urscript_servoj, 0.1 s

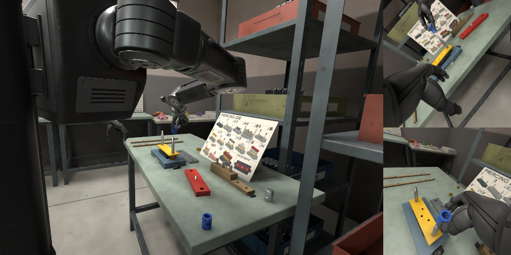R joints 84 4 -102 85 47 -50 99, 525 174 203, -7 40 -91, 99 17 -1, 22, tips 13 22 104, 20 55 105, 5 56 105, -8 36 47, -18 35 43. L joints 87 106 -120 119 97 -27 -36, 333 400 132, 1 0 -100, -82 58 -1, 66, tips 12 0 105, 20 -78 105, 5 -79 105, -8 -34 55, -18 -33 50. Torso joints 830. Base. Camera -130 -477 372, 76 63 -18, 64 -77 4
servoj([1.4647, 0.0669, -1.7880, 1.4838, 0.8131, -0.8754, 1.7315]) # right
rq_move(187) # right
set_thumb([0.013, 0.022, 0.104]) # right
set_index([0.020, 0.055, 0.105]) # right
set_middle([0.005, 0.056, 0.105]) # right
set_ring([-0.008, 0.036, 0.047]) # right
set_little([-0.018, 0.035, 0.043]) # right
servoj([1.5122, 1.8448, -2.0947, 2.0781, 1.6923, -0.4653, -0.6283]) # left
rq_move(47) # left
set_thumb([0.012, 0.000, 0.105]) # left
set_index([0.020, -0.078, 0.105]) # left
set_middle([0.005, -0.079, 0.105]) # left
set_ring([-0.008, -0.034, 0.055]) # left
set_little([-0.018, -0.033, 0.050]) # left
set_torso([0.830])
set_base([0.000, 0.000, 0.0000])

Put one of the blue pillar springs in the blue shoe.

servoj([1.4412, 0.0407, -1.7941, 1.4441, 0.8059, -0.8530, 1.7125]) # right
rq_move(234) # right
set_thumb([0.013, 0.032, 0.102]) # right
set_index([0.019, 0.049, 0.104]) # right
set_middle([0.005, 0.051, 0.104]) # right
set_ring([-0.008, 0.035, 0.048]) # right
servoj([1.5117, 1.8449, -2.0939, 2.0799, 1.6899, -0.4652, -0.6258]) # left
set_little([-0.017, -0.033, 0.049]) # left
set_base([0.000, 0.000, 0.0001])
